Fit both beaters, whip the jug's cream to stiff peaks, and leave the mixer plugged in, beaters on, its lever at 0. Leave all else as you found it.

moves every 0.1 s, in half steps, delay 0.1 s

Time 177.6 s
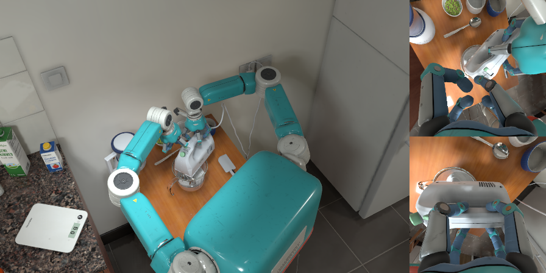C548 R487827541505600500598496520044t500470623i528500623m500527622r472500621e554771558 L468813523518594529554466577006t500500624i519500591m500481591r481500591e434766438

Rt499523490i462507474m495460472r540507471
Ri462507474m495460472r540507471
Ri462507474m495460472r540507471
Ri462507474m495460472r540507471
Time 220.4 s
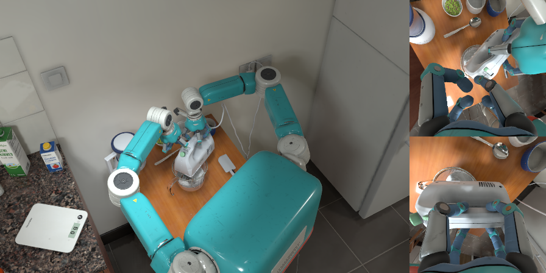C548 R487827541505600500598496520044t500470622i528500623m500527622r472500621e554771558 L468813523518594529554466577006t500500624i519500591m500481591r481500591e434766438

Rt499521491i462508473m494460473r540510472
Rt499521491i462508473m494460473r540510472
Rt499521491i462508474m494460473r540510473
Rt499521491i462508474m494460473r540510473
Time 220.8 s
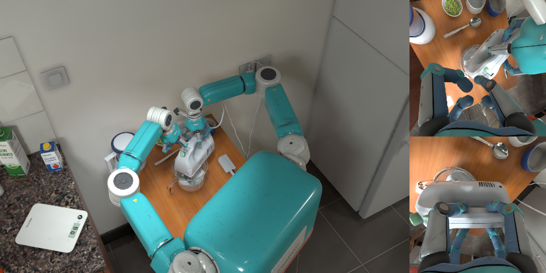C548 R487827541505600500598496520044t500470622i528500623m500527622r472500621e554771558 L467813523518594529554466577006t500500624i519500591m500481591r481500591e434766438

Rt499521491i462508474m494460473r540510473
Rt499521491i462508473m494460473r540510472
Rt499521491i462508473m494460473r540510472
Rt499521491i462508474m494460473r540510473
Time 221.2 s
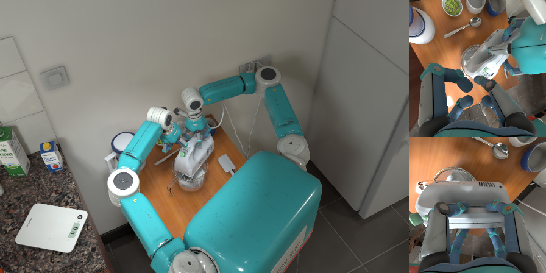C548 R487827541505600500598496520044t500470622i528500623m500527622r472500621e554771558 L467813523518594529554466577006t500500624i519500591m500481591r481500591e434766438

Rt499521491i462508474m494460473r540510473
Rt499521492i462508474m494460473r540510473
Rt499521492i462508474m494460473r540510473
Rt499521491i462508474m494460473r540510473
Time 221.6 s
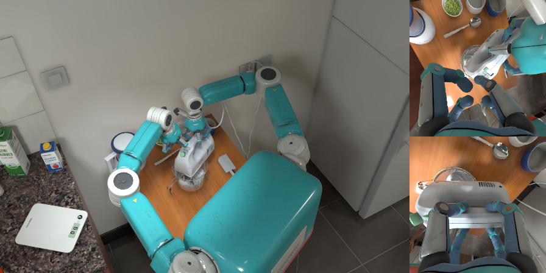C548 R487827541505600500598496520044t500470622i528500623m500527622r472500621e554771558 L468813523518594529554466577006t500500624i519500591m500481591r481500591e434766438

Rt499521491i462508474m494460473r540510473
Rt499521491i462508474m494460473r540510473
Rt499521491i462508474m494460473r540510473
Rt499521491i462508474m494460473r540510473
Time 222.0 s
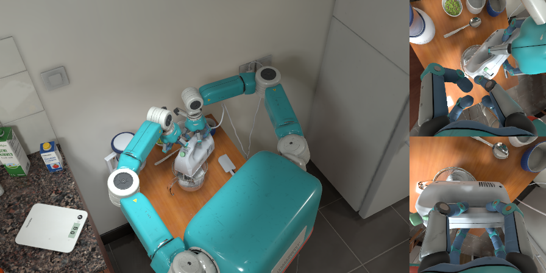C548 R487827541505600500598496520044t500470622i528500623m500527622r472500621e554771558 L467813523518594529554466577006t500500624i519500591m500481591r481500591e434766438

Rt499521491i462508474m494460473r540510473
Rt499521491i462508474m494460473r540510473
Rt499521491i462508474m494460473r540510473
Rt499521491i462508474m494460473r540510473
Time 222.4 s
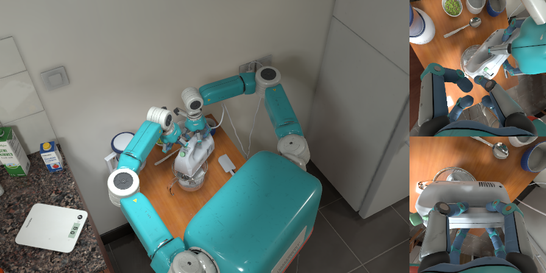C548 R487827541505600500598496520044t500470622i528500623m500527622r472500621e554771558 L467813523518594529554466577006t500500624i519500591m500481591r481500591e434766438

Rt499521491i462508474m494460473r540510473
Rt499521491i462508474m494460473r540510473
Rt499521491i462508474m494460473r540510473
Rt499521491i462508474m494460473r540510473
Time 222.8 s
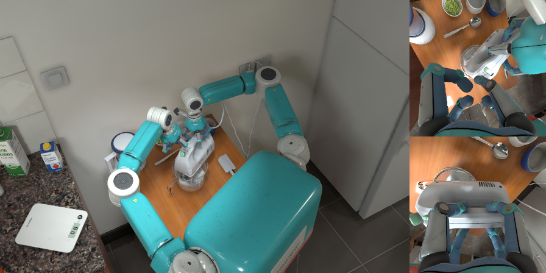C548 R487827541505600500598496520044t500470622i528500623m500527622r472500621e554771558 L468813523518594529554466577006t500500624i519500591m500481591r481500591e434766438

Rt499521491i462508474m494460473r540510473
Rt499521491i462508474m494460473r540510473
Rt499521491i462508474m494460473r540510473
Rt499521491i462508474m494460473r540510473
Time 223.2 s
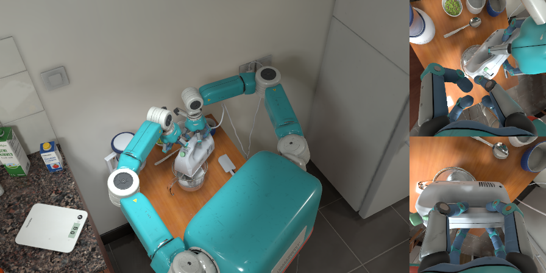C548 R487827541505600500598496520044t500470622i528500623m500527622r472500621e554771558 L467813523518594529554466577006t500500624i519500591m500481591r481500591e434766438

Rt499521491i462508474m494460473r540510473
Rt499521491i462508474m494460473r540510473
Rt499521491i462508474m494460473r540510473
Rt499521491i462508474m494460473r540510473
